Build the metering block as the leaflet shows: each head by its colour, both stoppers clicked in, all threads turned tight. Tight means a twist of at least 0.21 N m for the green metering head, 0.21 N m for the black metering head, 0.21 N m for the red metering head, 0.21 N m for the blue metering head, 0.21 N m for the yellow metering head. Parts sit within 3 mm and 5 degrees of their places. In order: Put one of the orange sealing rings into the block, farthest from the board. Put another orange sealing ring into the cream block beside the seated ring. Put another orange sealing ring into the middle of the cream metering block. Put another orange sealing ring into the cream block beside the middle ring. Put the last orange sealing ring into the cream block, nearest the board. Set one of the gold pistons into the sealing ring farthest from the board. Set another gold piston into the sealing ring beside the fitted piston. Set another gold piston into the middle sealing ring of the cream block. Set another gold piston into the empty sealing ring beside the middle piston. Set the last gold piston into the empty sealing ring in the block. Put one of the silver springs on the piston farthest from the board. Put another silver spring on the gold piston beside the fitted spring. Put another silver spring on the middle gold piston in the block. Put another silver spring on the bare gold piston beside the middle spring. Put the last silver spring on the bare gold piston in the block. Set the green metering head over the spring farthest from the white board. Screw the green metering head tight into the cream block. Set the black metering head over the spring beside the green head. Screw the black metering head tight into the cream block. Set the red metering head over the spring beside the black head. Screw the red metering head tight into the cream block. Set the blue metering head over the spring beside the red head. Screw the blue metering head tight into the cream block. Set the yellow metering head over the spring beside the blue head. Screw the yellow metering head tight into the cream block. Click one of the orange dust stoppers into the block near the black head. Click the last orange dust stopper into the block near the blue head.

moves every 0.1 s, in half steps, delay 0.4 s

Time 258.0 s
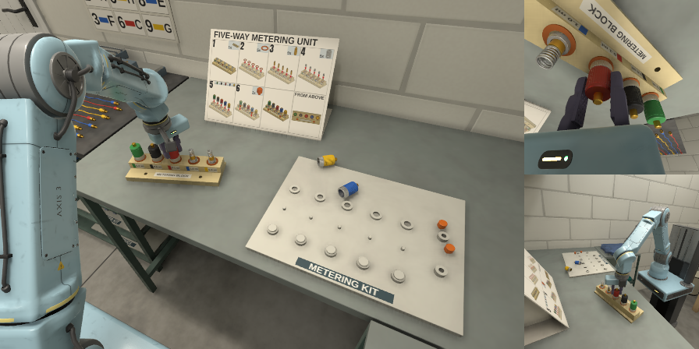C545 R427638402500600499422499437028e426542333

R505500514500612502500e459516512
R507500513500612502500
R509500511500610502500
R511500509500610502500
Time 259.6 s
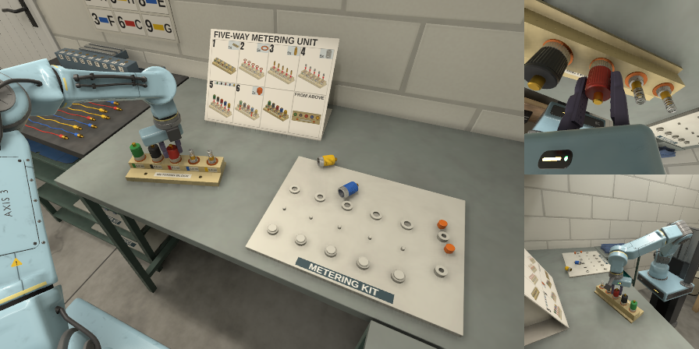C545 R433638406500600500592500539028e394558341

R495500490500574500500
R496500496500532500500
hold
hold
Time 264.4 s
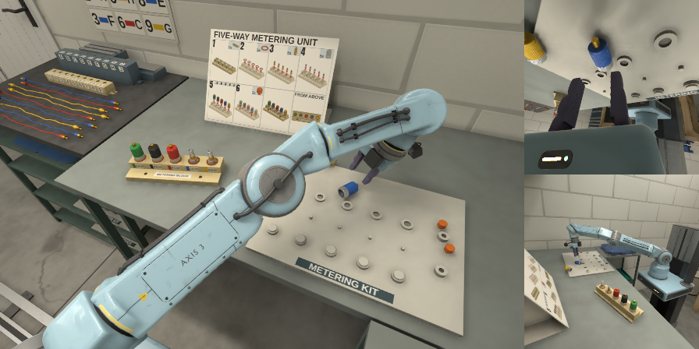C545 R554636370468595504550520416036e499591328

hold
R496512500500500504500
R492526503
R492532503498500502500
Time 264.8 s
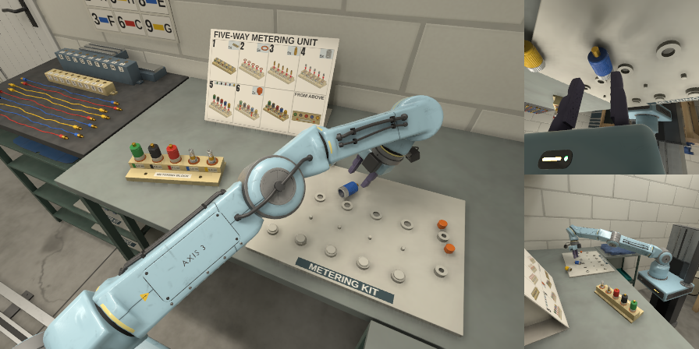C545 R554639371468595504550520416036e499593329

R490530503
R490530501
R488526501
R492518503
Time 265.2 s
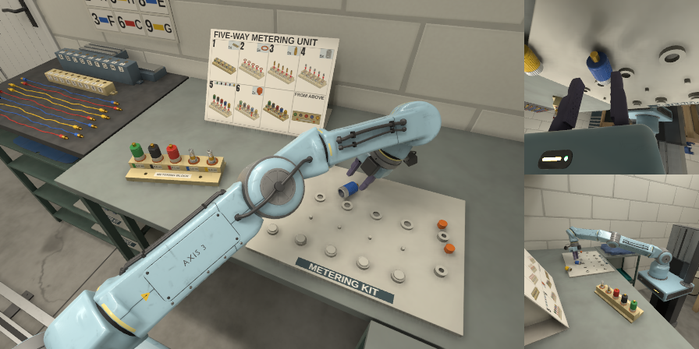C545 R553642371466594504550521416036e499594329

R496510504
hold
hold
hold
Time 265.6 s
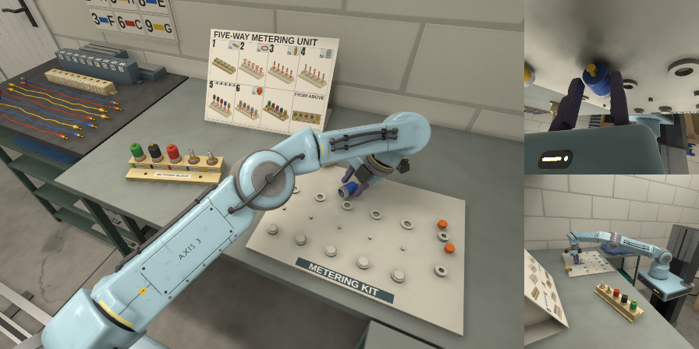C545 R551648371466594503549521416036e496594333

hold
R500500500500500500484
hold
hold
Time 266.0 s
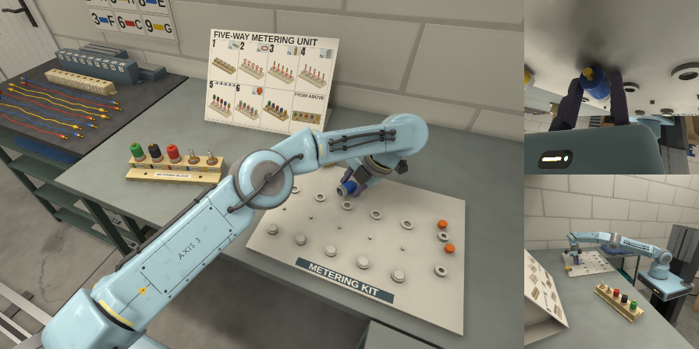C545 R551649372466594503550521416036e495594334

hold
hold
hold
R500496500
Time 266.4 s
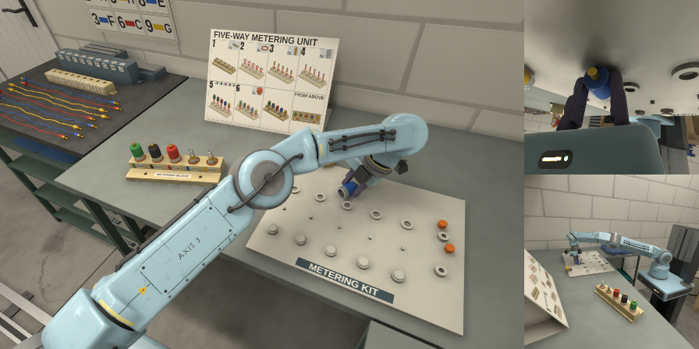C545 R551649372466594503550521416029e495594334

R500478500
R498456500
R492436501504496502500
R480428506510492501500
R457432514520486502500
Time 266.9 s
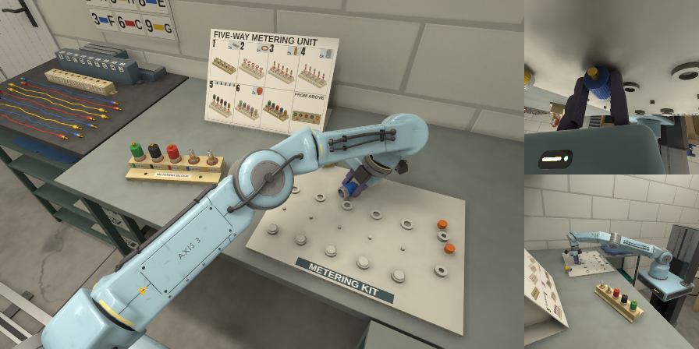C545 R551649372466594503550521416029e495594334

R436442522528480501500e428414521
R422458527534476499500
R416472528536474499500
R412480530538474499500
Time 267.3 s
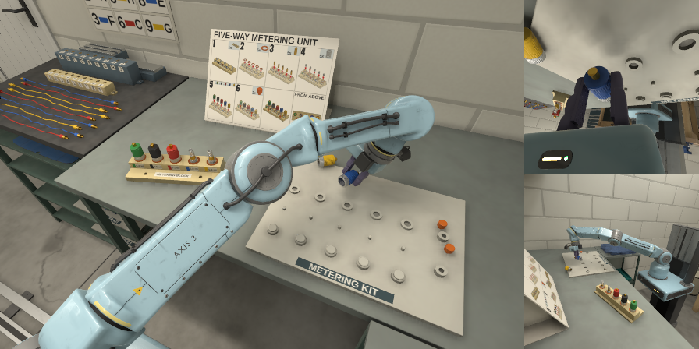C545 R549636372466594506552524418029e493586332

R413484532538474497500
R413490532540474494500
R412492530539474492500
R412492530539476490500
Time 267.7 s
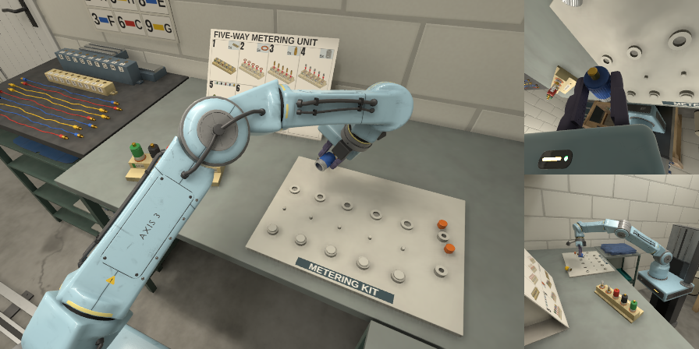C545 R533627377463590523565542436029e477568336

R412492530539478490500
R412494530539478488500
R412496530539478486500e456468484
R414496530539480486500e461472485
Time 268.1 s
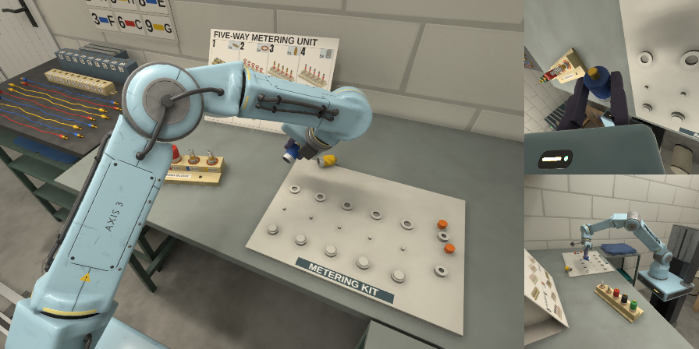C545 R513624384461582542577554466029e462554334

R414496530541480486500e467476485
R414496530541482484500
R412496530541484482500
R414496528540484480500
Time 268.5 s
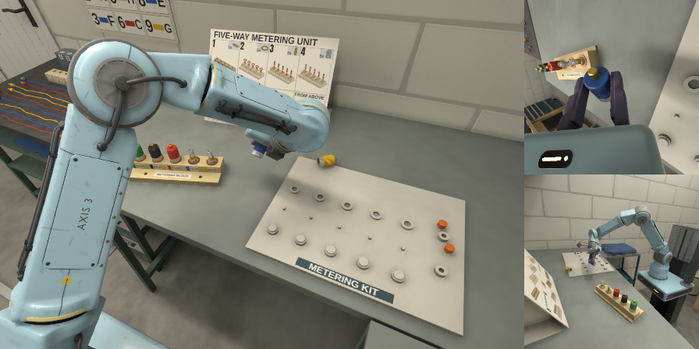C545 R494623391459570558585553496029e452545330

R414498528540486480500
R418498527538488480500
R420498525536490479500
R430498522534492481500
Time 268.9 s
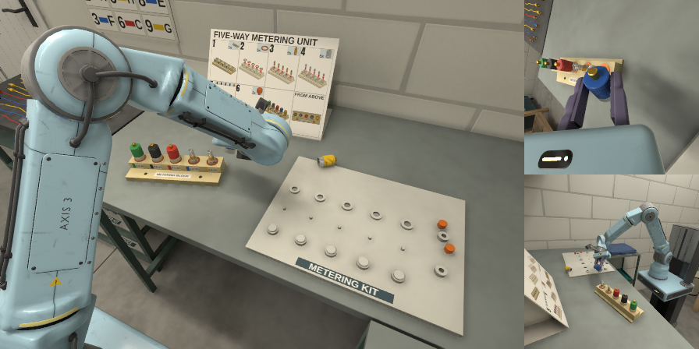C545 R477622396458557571589542519029e444540326

R441500519529494483500
R461506514521496488500
R477510508513498493500
R490510503506498497500
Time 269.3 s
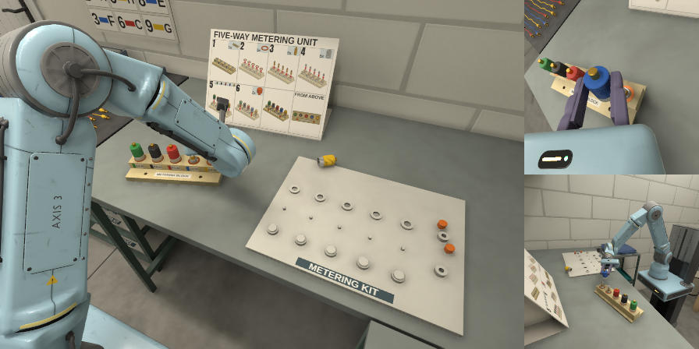C545 R456622403458538582591516539029e439538326

R496508500
hold
hold
hold
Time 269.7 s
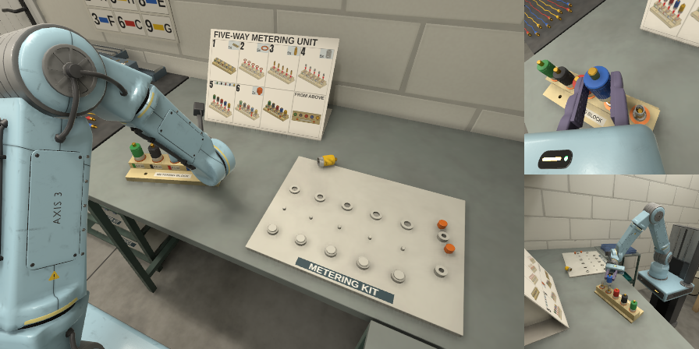C545 R447623406459528587590500543029e436540329

R500502500502500502500
R500506500
R500512500
R500518500
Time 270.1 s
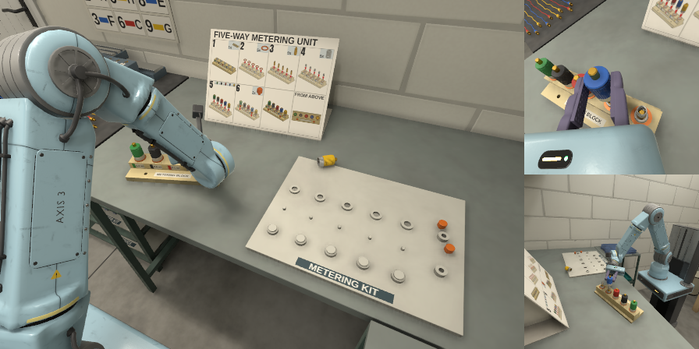C545 R446624406458528587590500543029e436541330

R500524500e500518520
R500528500
R500526500
R500522500
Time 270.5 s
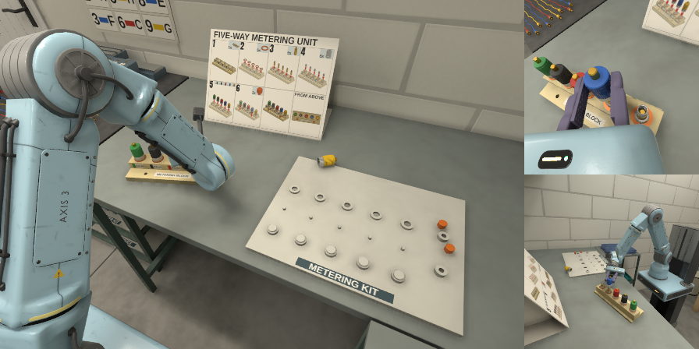C545 R446626406458527587590500543029e437542331

R500514500
R500508498
R500504500
R500504500
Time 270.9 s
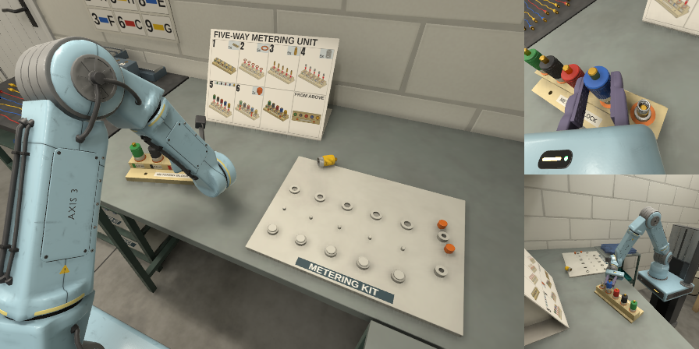C545 R446631406458527587590500543029e437546335

R500506500
R500506500
hold
hold
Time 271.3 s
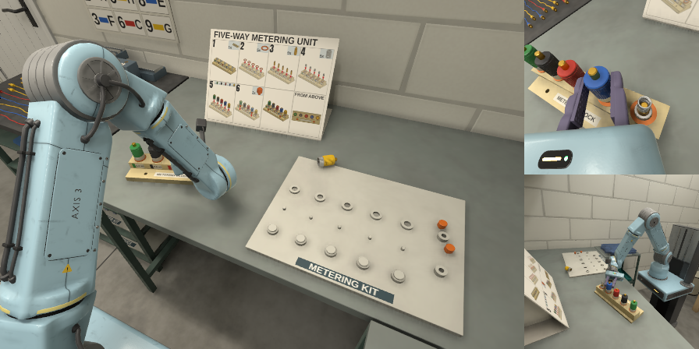C545 R446633406458527587590500543029e437547337

hold
R500500500500500500510
R500500500500500500508
R504500502
R504500504498496498500
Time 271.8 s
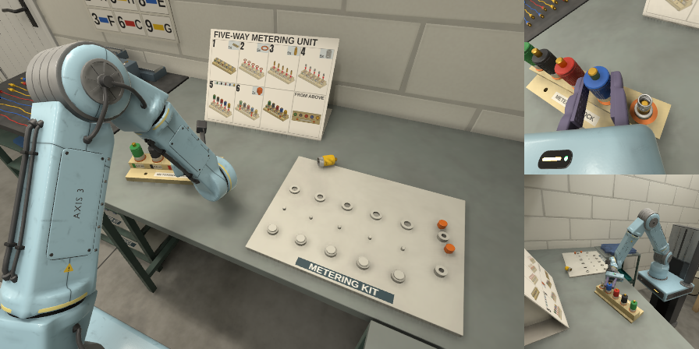C545 R446634406458527587590500543029e438548337

R500502504481478490500
R494504505466458477500
R492504505465446471500
R492504503471442470500e495512512
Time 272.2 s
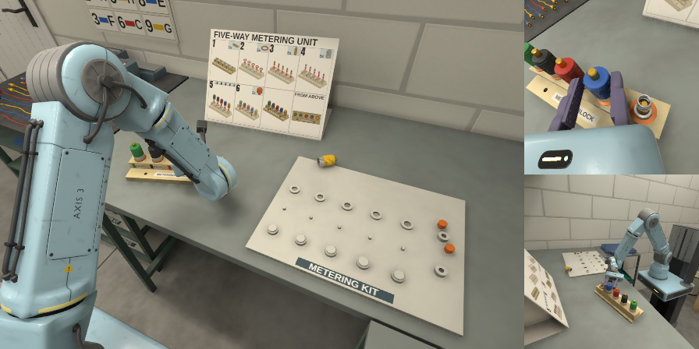C545 R447634406458527587590500543037e438548337

R494504503473440472500e488522523
R488504501477434468500
R488506499482428461500
R488504499486422457500
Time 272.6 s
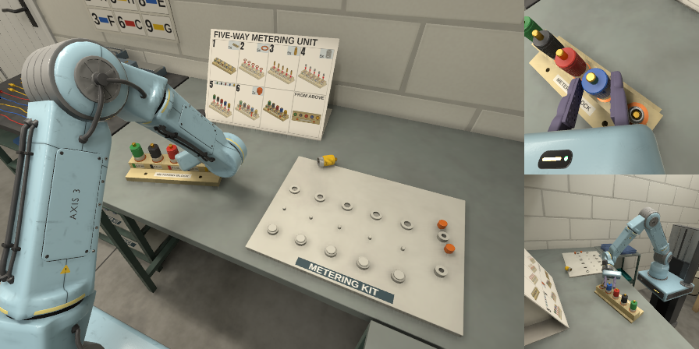C545 R445635407442549566575499567037e438547336

R488504497492414451500
R488504495499406444500
R487504493511402443500e438500504
R489504493519402446500
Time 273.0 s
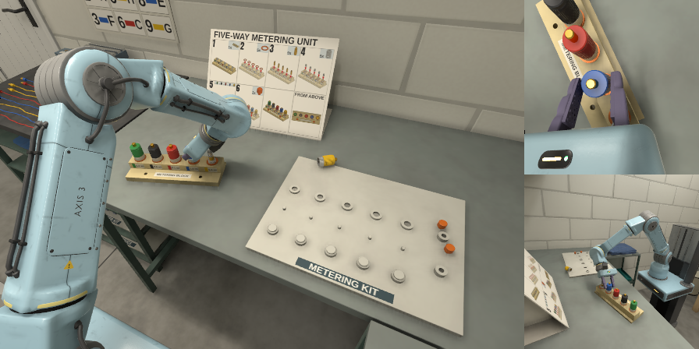C545 R443635407435572524533498594037e436552341

R491500491528404453500
R491500491535406461500
R491500489528402477500
R493502485511396491500
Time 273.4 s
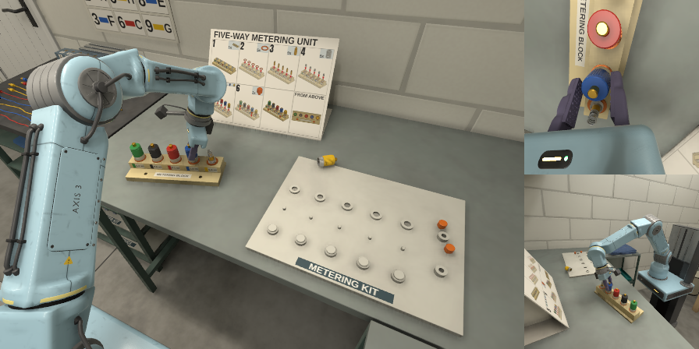C545 R441636407467594489464499593037e427555344

R498502482502394498500
R498500480500394498500
R502500482500392498500
R505500484500392500500
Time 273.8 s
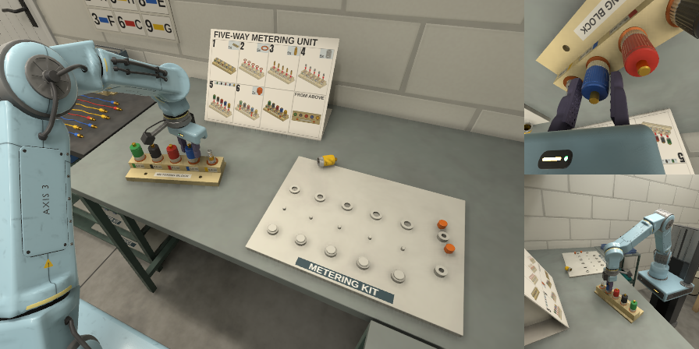C545 R439636405499600499410499544037e419546336

R509502485500392500500e533490489
R513500487500392498500
R513500491500392498500
R518500494500392498500
